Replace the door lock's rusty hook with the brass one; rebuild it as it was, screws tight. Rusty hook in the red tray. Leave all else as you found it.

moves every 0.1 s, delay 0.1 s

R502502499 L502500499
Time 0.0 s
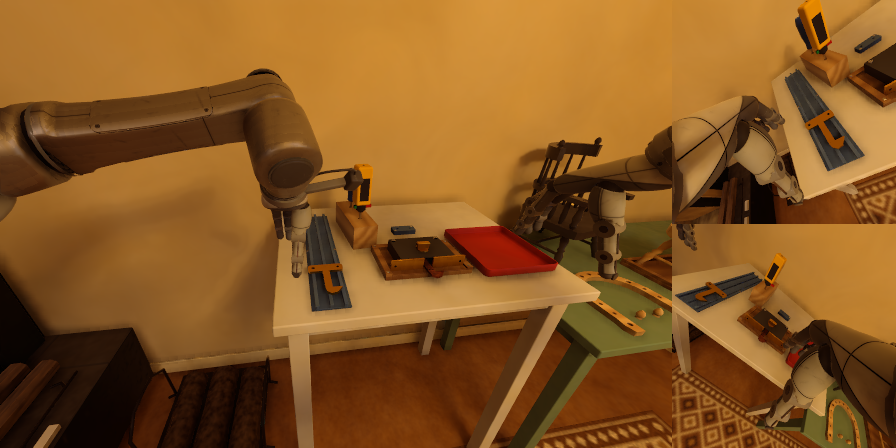C527 R579549333500600499477500597104t509490633i525612635m507613635r489613631e650552274 L479565352500600500524500403104t509510633i525388635m506387635r489387631e406518304 E487527

R502501499
R502497499e497473501 L501497499e485496493
R503492499e497468501 L501492500e485492493
R503488499e497464500 L501487500e485488494
R502485498e497460500 L502485499e486485494
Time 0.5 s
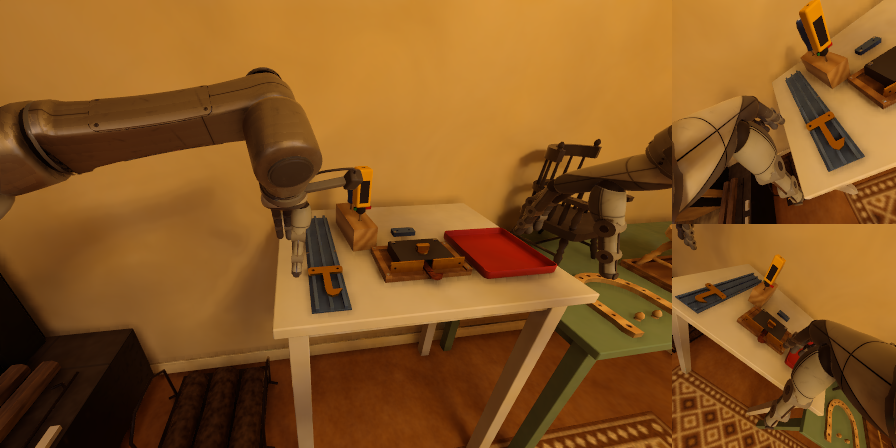C527 R580549333500600499477501597104t509490633i525612635m507613635r489613631e650552274 L479564352500600500524500403104t509510633i525388635m506387635r489387631e406518304 E487527

R502481499e497456501 L502481499e486481493
R502478499e496452501 L501477500e486479493
R502474499e496449500 L501473500e485476492
R502476499e496451500 L501476500e485477493
R502478499e497453500 L502478499e485478493
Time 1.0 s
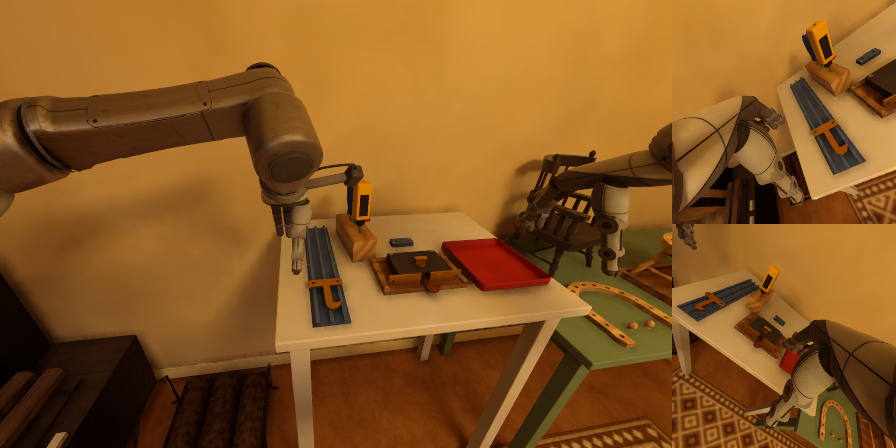C527 R580547333500600499477501597104t509490633i525612635m507613635r489613631e650551274 L480563352500600500524500403104t509510633i525388635m506387635r489387631e407517304 E487527

R502479499e497453500 L502478499e485479493
R502480499e497454500 L502479500e485480493
R502480499e497454500 L501480500e485480493
R502481499e497454500 L501481500e484480493
R503480499e497453500 L502479499e484479493
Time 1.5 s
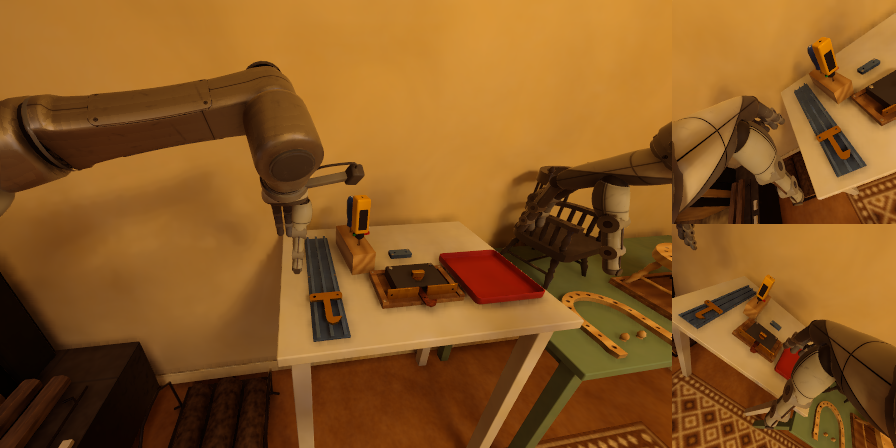C527 R580547333500600499477501597104t509490633i525612635m507613635r489613631e650551274 L480563352500600500524500403104t509510633i525388635m506387635r489387631e407517304 E487527

R503479499e497452500 L502478499e484479493
R502479499e497452500 L502479500e484479493
R502478499e496451500 L501478500e484479493
R502479499e497452500 L501479500e484479493
R502478499e496451500 L502478499e484478493
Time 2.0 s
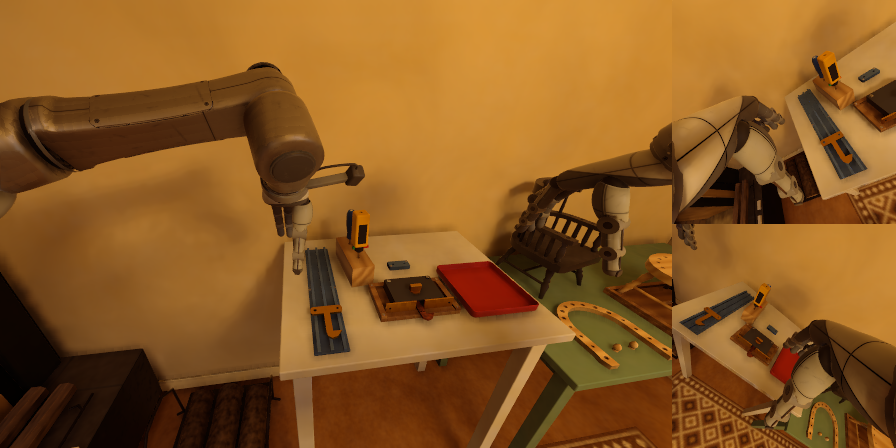C527 R580547333500600499477501597104t509490633i525612635m507613635r489613631e650551274 L480563352500600500524500403104t509510633i525388635m506387635r489387631e407517304 E487527

R502477499e496451500 L502477499e484478492
R503480499e496453500 L502479499e484480492
R503482499e497455500 L501481500e483482493
R502480499e497453500 L502480500e483480493
R502479499e497452500 L502480500e483479493
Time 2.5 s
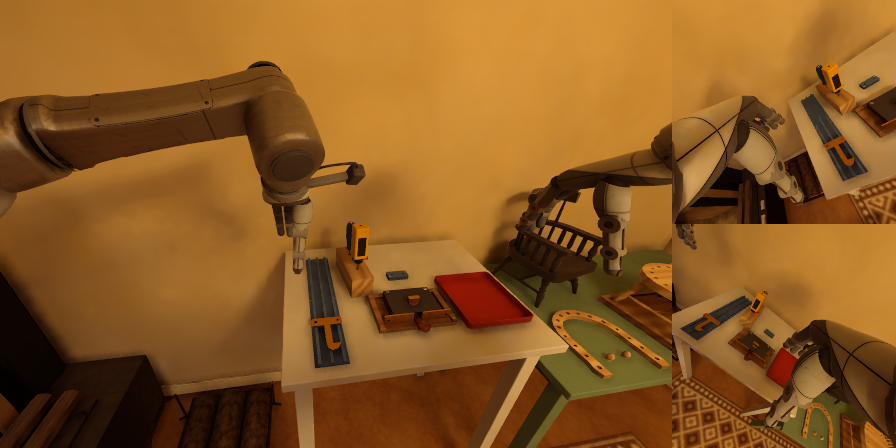C527 R580547333500600499477501597104t509490633i525612635m507613635r489613631e651551274 L480563352500600500524500403104t509510633i525388635m506387635r489387631e408517304 E487527

R502478499e496450500 L502478499e483478492
R503479499e496452500 L502479499e483479492
R503481499e497453500 L502480500e483481492
R503482499e497454500 L501481500e482482493
R502480499e497451500 L501479500e482480492
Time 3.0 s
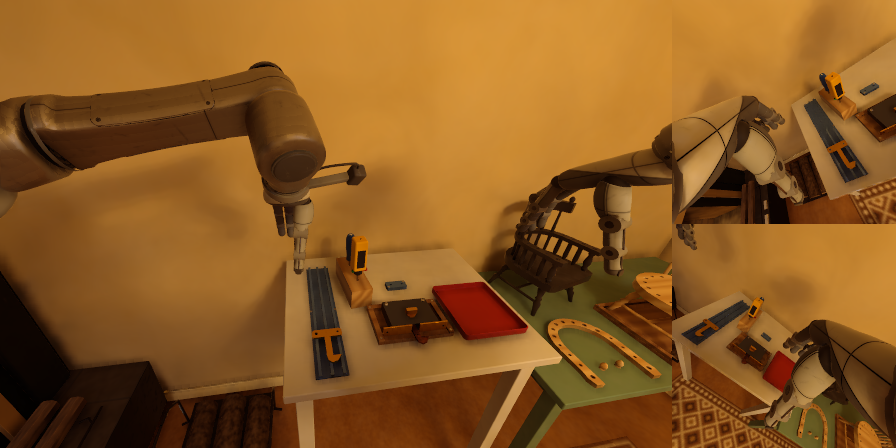C527 R580547333500600499477501597104t509490633i525612635m507613635r489613631e651552274 L480563352500600500524500403104t509510633i525388635m506387635r489387631e408517305 E487527

R502478499e496450500 L502479499e482479492
R502479499e496451500 L502479499e483480492
R503480499e496452500 L502480499e482481492
R503482499e497453500 L502481500e482481492
R503481499e497452500 L502481500e482480492
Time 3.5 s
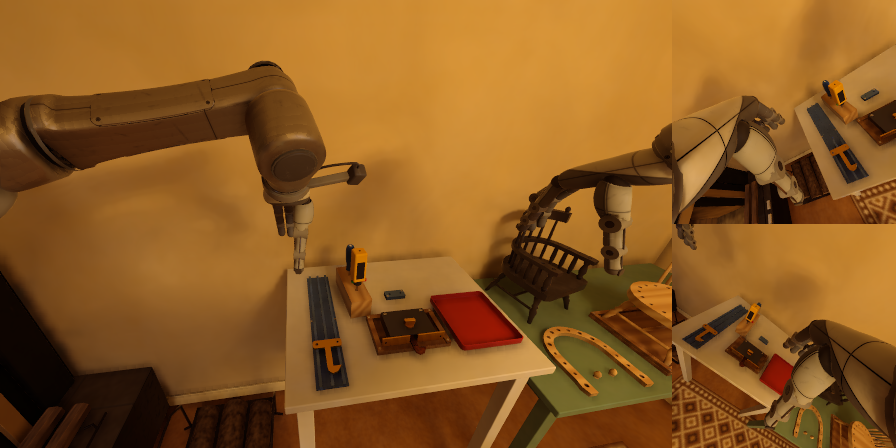C527 R580547333500600499477501597104t509490633i525612635m507613635r489613631e651551274 L480563352500600500524500403104t509510633i525388635m506387635r489387631e408517305 E487527

R502481499e497452500 L502482500e482481493
R502484499e497454500 L502484499e481482493
R503489499e497459500 L502488499e481486493
R503493499 L502493500
L502497500
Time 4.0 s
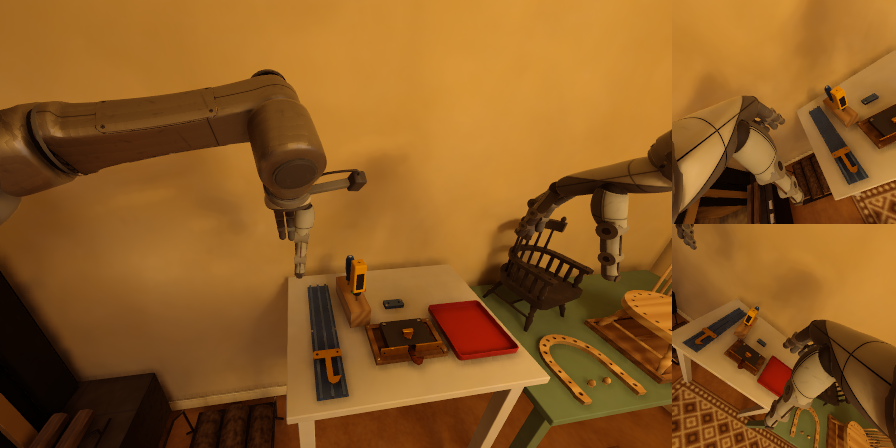C527 R581549333500600499477501597104t509490633i525612635m507613635r489613631e651553274 L481565352500600500524500403104t509510633i525388635m506387635r489387631e408518305 E487527

hold
hold
hold
hold
B502496499
B506487498
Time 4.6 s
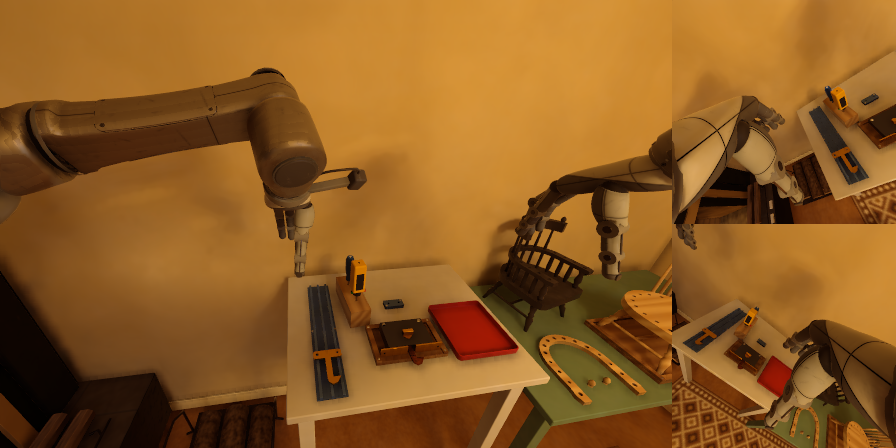C527 R580549333500600499477501597104t509490633i525612635m507613635r489613631e651553274 L481564352500600500524500403104t509510633i525388635m506387635r489387631e408518305 E487527

B510477497
B514467496
B519457494
B523448495
B525441492
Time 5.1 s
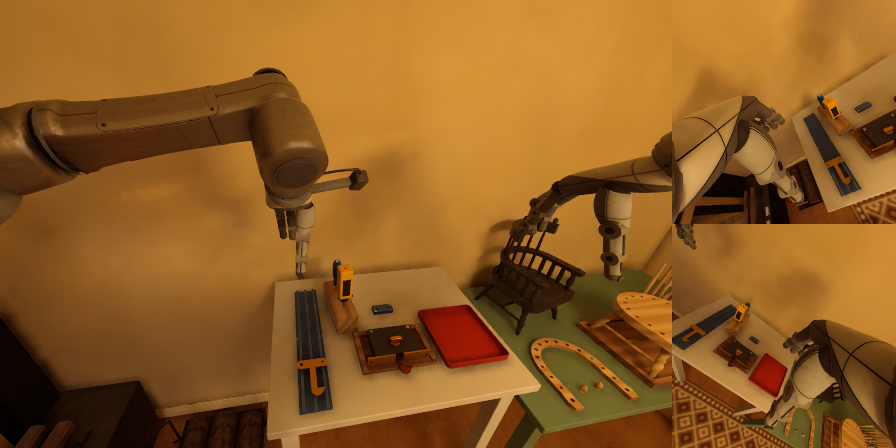C527 R580550331499600499478501597104t509490633i525612635m507613635r489613631e651552271 L480565351500600500523500403104t509510633i525388635m506387635r489387631e407518302 E487527

B525438489
B526438490
B527439491
B528440491
B527442491
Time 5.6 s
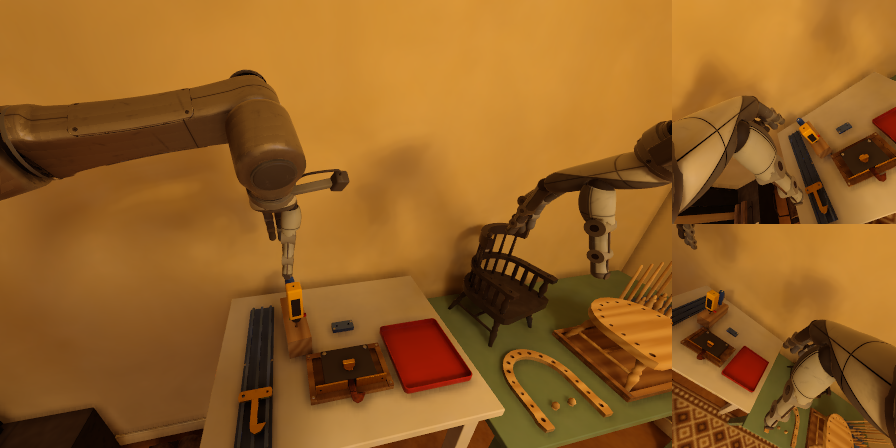C527 R575549332500600499477501597104t509490633i525612635m507613635r489613631e648547274 L475565352500600500524500403104t509510633i525388635m506387635r489387631e400520304 E487527

B525445491
B521451492
B518458493
B515466495
B511475497
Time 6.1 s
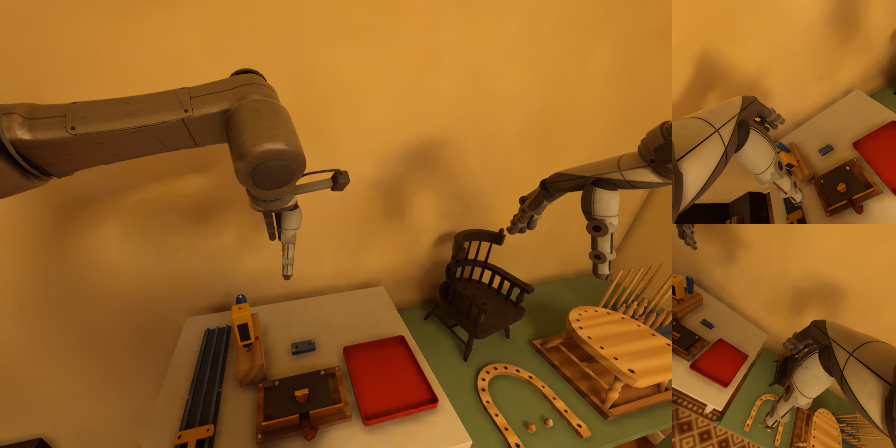C527 R574549331499600499477500597104t509490633i525612635m507613635r489613631e644547273 L474565351500600500524500403104t509510633i525388635m506387635r489387631e396519302 E487527

B507486498
hold
hold
hold
hold
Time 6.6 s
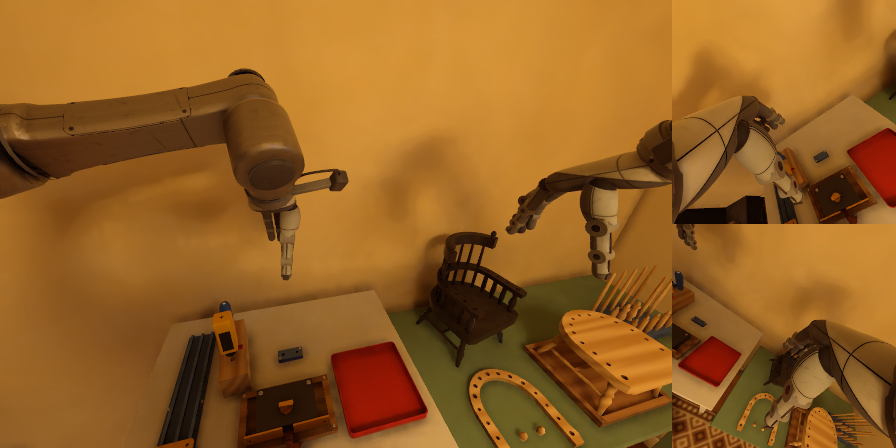C527 R574549331500600499477501597104t509490633i525612635m507613635r489613631e644547272 L474565351500600500524500403104t509510633i525388635m506387635r489387631e396519301 E487527

hold
hold
hold
hold
hold
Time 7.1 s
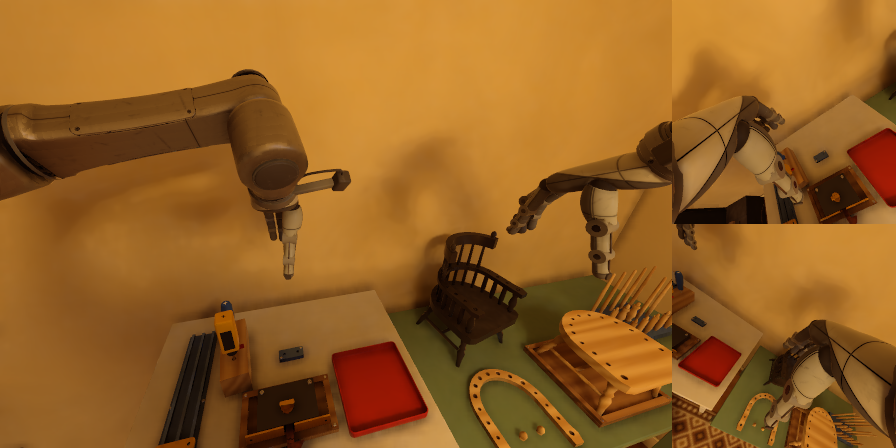C527 R575549331500600499477501597104t509490633i525612635m507613635r489613631e644548272 L475565351500600500524500403104t509510633i525388635m506387635r489387631e397519301 E487527

R498500497 E503506
E513527
E528558
E542586
E547598
